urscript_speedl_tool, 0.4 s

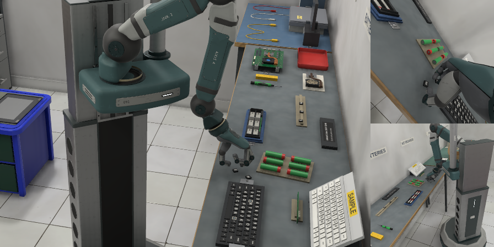R 196 905 1419, 0 99 -14, 100 0 -4, 15, tips 17 26 106, 17 68 108, 6 44 74. Base. Camera 922, 2 47 88, 100 -4 0

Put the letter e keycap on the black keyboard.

speedl(in_tool([0.002, 0.003, 0.015, 0.00, 0.00, 0.00]), a=5)
rq_move(214)
set_thumb([0.000, 0.000, 0.000])
set_index([0.000, 0.000, 0.000])
set_middle([0.000, 0.000, 0.000])
set_base([0.000, 0.000, 0.000])
